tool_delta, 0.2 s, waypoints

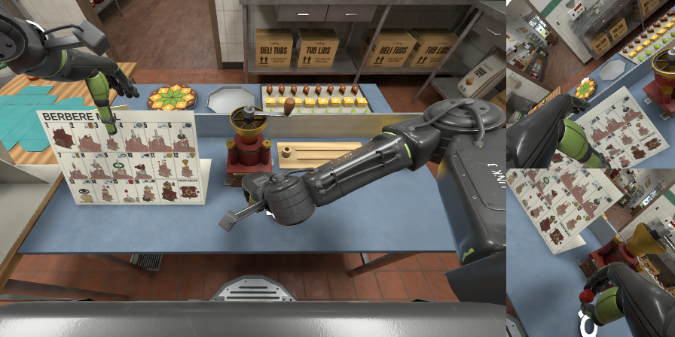R 4 490 237, 1 100 0, -41 0 91, 15, tips 15 31 124, 23 63 126, 6 60 125, -10 43 56, -22 41 51. L -273 274 348, 0 100 0, 0 0 -100, 96, tips 15 12 123, 21 -106 124, 4 -106 125, -13 -107 122, -28 -104 102. Base. Head 0 54. Camera 616, 0 81 58, 100 0 0

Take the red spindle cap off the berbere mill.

R502493590499500488485t503527489i498484494m499488494r500499500l501498502 L500500500500500500500 B500500500 E499500
